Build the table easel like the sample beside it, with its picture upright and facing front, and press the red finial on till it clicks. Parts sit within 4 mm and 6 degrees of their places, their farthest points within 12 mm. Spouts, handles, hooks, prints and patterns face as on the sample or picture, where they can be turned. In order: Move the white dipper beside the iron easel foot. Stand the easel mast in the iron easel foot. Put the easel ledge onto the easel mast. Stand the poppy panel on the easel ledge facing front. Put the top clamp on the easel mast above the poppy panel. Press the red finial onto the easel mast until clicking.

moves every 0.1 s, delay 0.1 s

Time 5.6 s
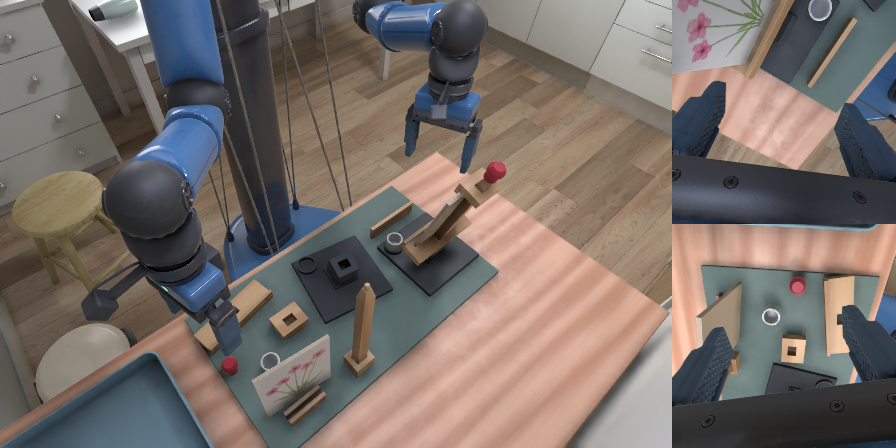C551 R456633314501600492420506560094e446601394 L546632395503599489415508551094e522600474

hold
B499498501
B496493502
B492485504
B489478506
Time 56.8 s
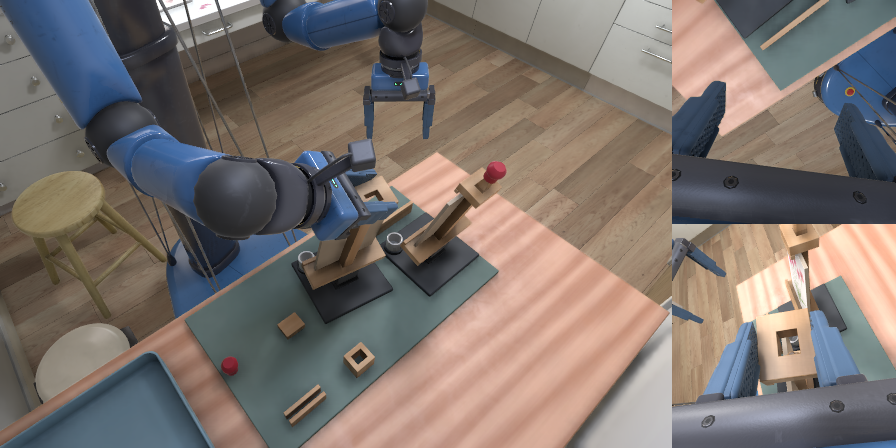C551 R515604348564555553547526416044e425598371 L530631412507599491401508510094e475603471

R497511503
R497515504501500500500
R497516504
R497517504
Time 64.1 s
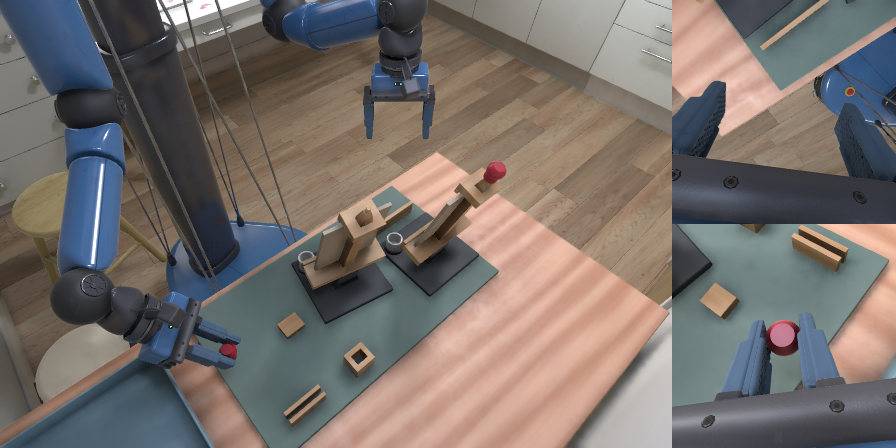C551 R460661318573568494491501400026e401604397 L530631412507599491401508510094e475603471

R535454516505497501500
R535454517505497501500
R535454517505497501500
R535454517505497501500
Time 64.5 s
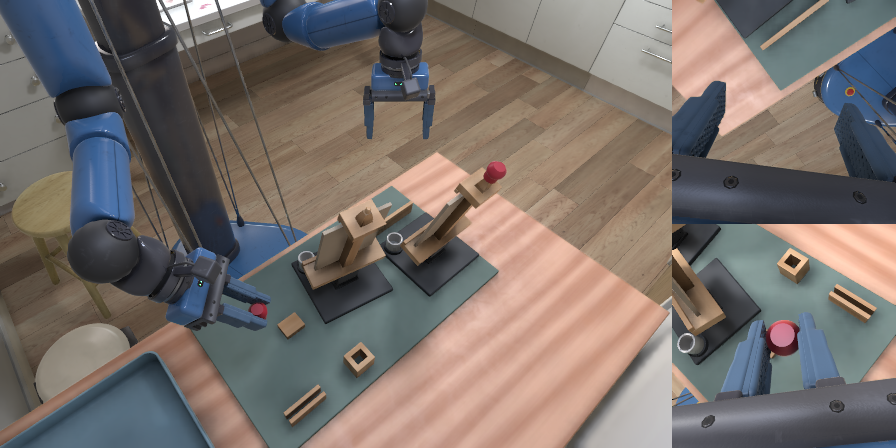C551 R475641325571571502495508400026e401604397 L530631412507599491401508510094e475603471

R535454517505496501500
R535454517504496501500
R535455517504497502500
R536456518505497502500
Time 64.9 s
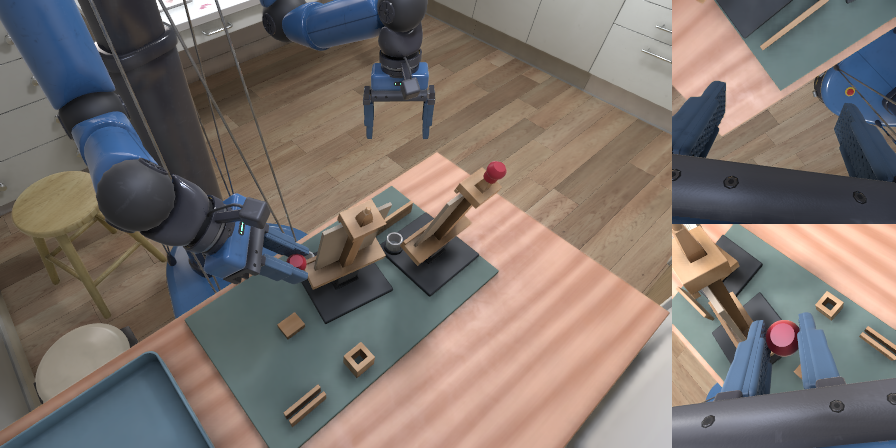C551 R492618334568572510500515401026e407604388 L530631412507599491401508510094e475603471

R538459518505496502500
R538464518505496502500
R536477518504497501500
R532490517503498501500
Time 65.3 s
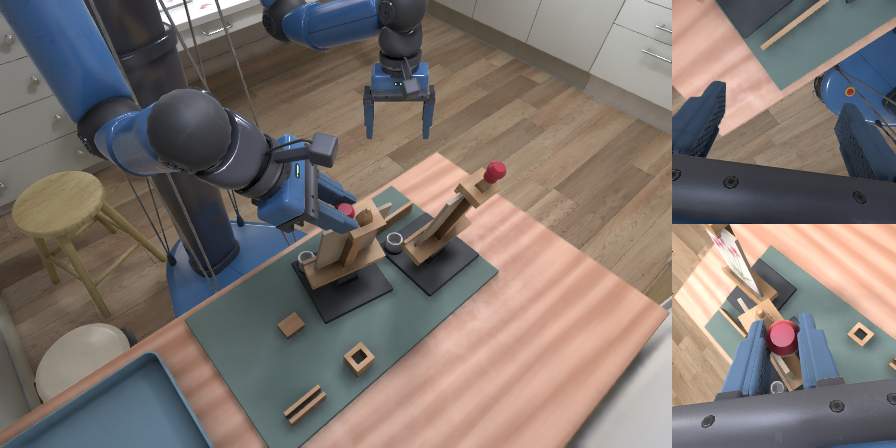C551 R509604342565574519504521402026e420601379 L530631412507599491401508510094e475603471

R522502513502499500500
R511510509501499500500
R503508504
hold
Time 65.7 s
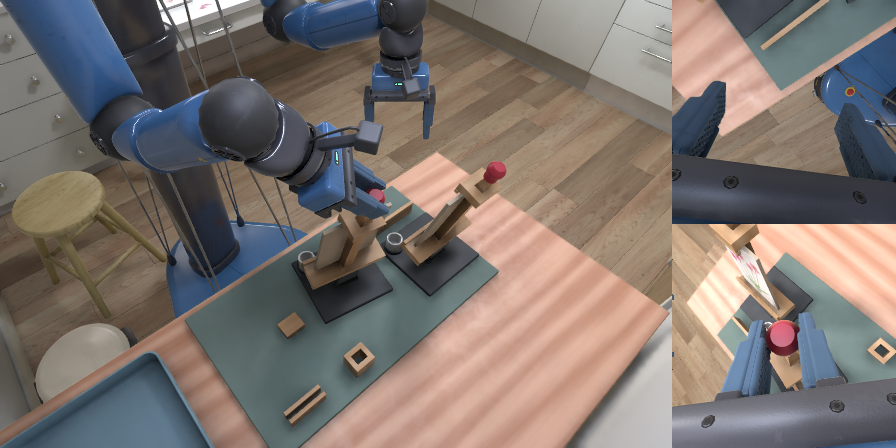C551 R515606347564574521505523403026e422600378 L530631412507599491401508510094e475603471

hold
hold
R498503501
R497506502501500501500
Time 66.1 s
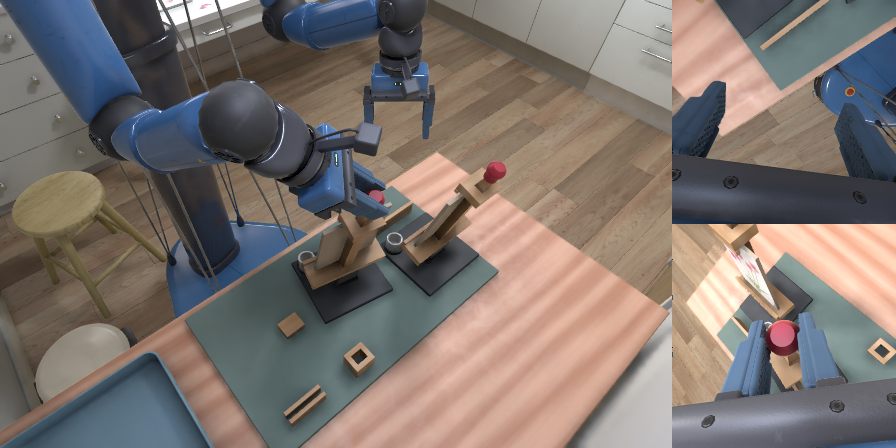C551 R515607347564574521505523403026e422600379 L530631412507599491401508510094e475603471

R497507502
R498506502
R498506502
R498506501
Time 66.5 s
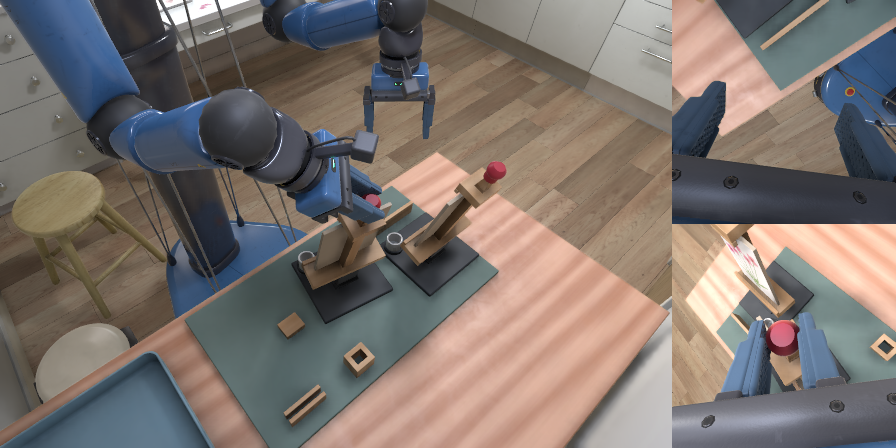C551 R514609347564574522505524403026e421601380 L530631412507599491401508510094e475603471

R499506501
R498506502
R498506502
hold
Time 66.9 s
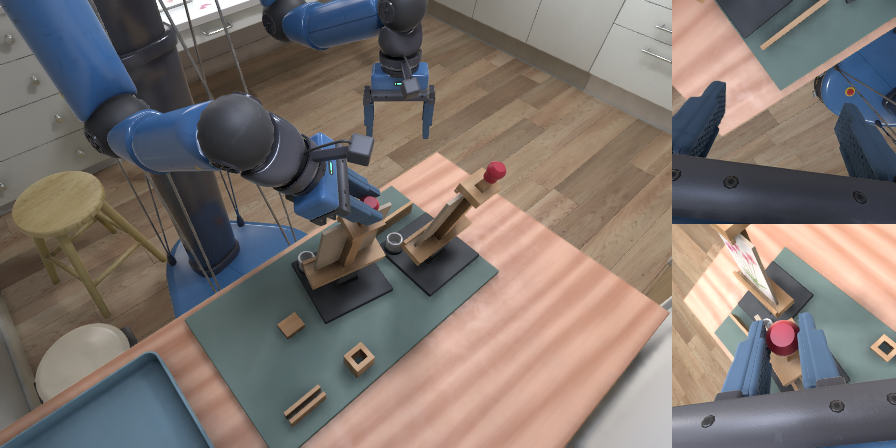C551 R513610348565573521505523403026e419601381 L530631412507599491401508510094e475603471

hold
R499505501501500502515
R500504501
hold
hold
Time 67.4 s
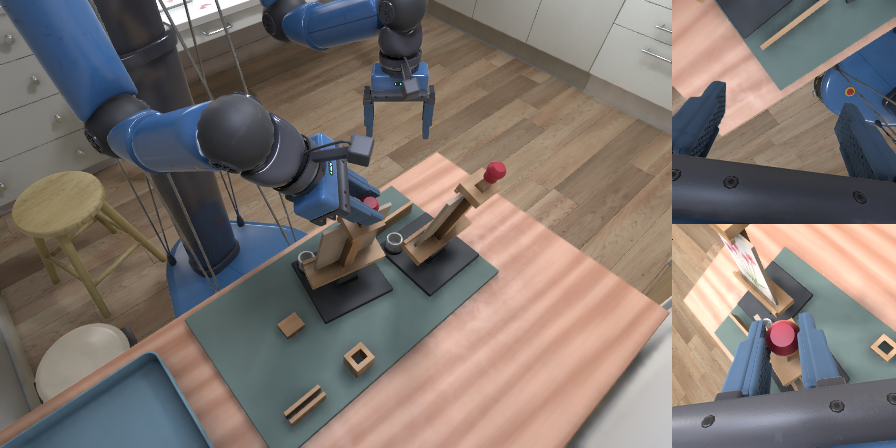C551 R513610347565573521505524403026e419601381 L530631412507599491401508510094e475603471

R499503501
hold
hold
hold
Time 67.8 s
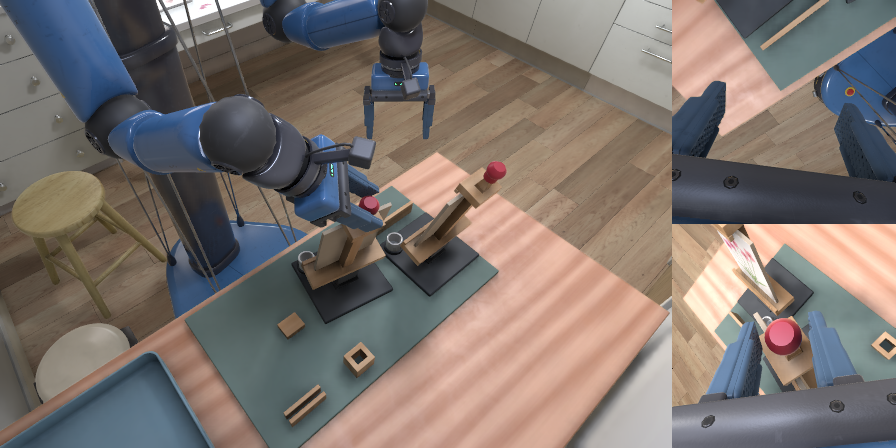C551 R513611348564574522505524403041e420601381 L530631412507599491401508510094e475603471

hold
R494493499
R487486497
R478478495
R470474496
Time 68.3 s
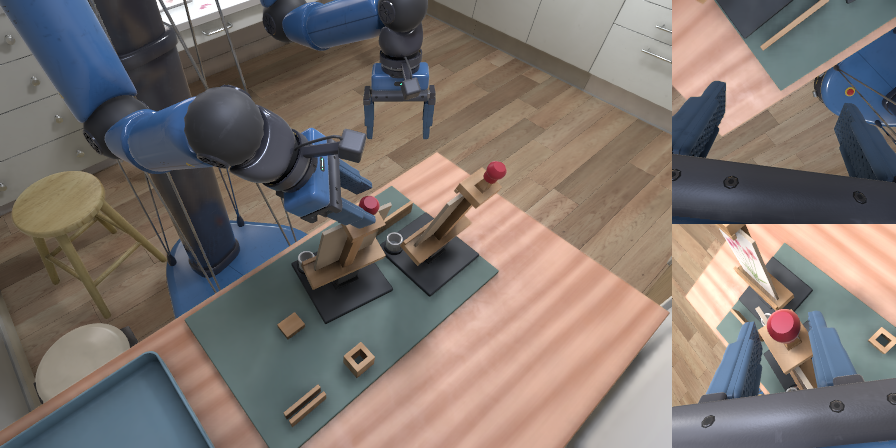C551 R509607347563574522505524403041e419601380 L530631412507599491401508510094e475603471

R463474500
R460477504
R468483505
R479490504
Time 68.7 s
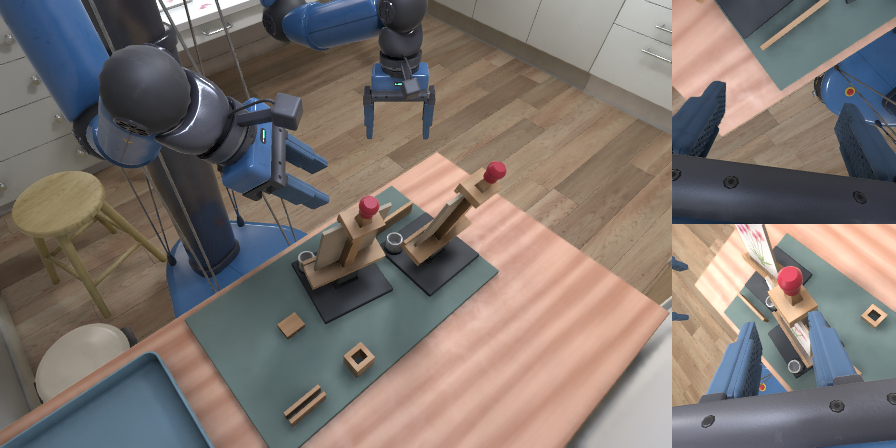C551 R492596347564574521505524403041e414602381 L530631412507599491401508510094e475603471

R490495502
hold
hold
hold
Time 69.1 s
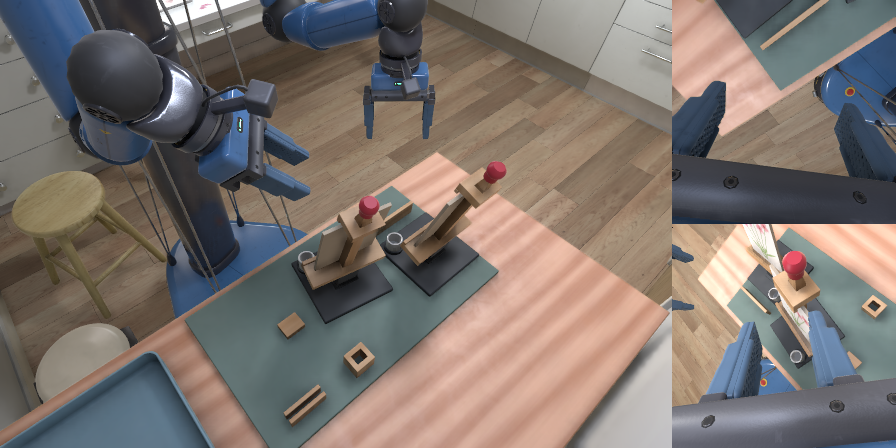C551 R490595347564574522505524403041e413602381 L530631412507599491401508510094e475603471

hold
hold
hold
hold
hold
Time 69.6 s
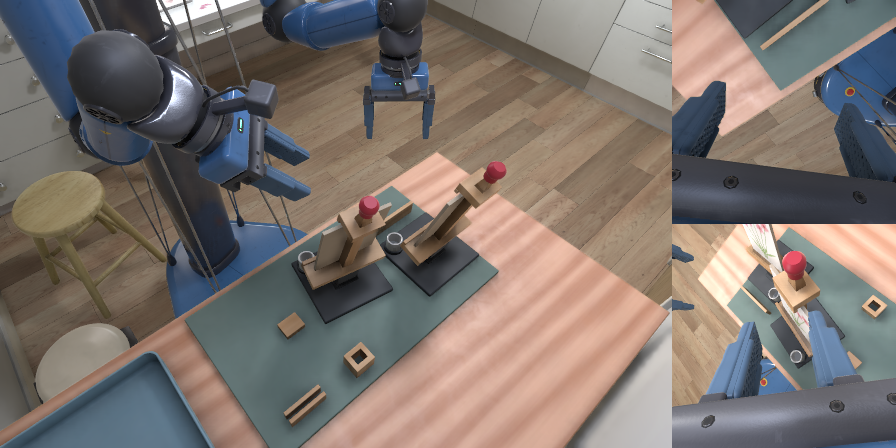C551 R490594347563574522505524403041e413602381 L530631412507599491401508510094e475603471

hold
hold
hold
hold
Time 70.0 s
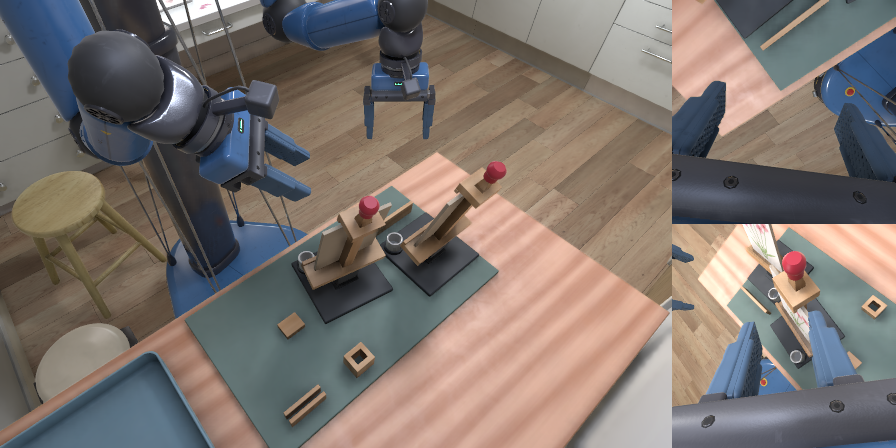C551 R490595347563574522505524403041e413602381 L530631412507599491401508510094e475603471

hold
hold
hold
hold
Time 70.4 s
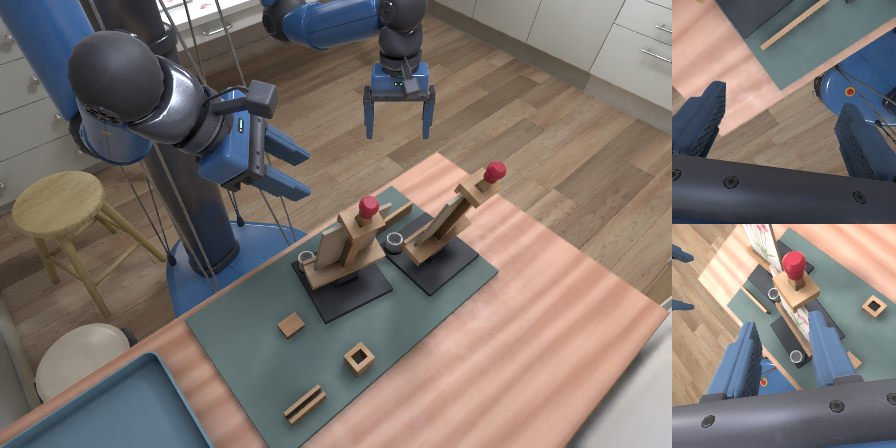C551 R490595347563574522505524403041e413602381 L530631412507599491401508510094e475603471

done
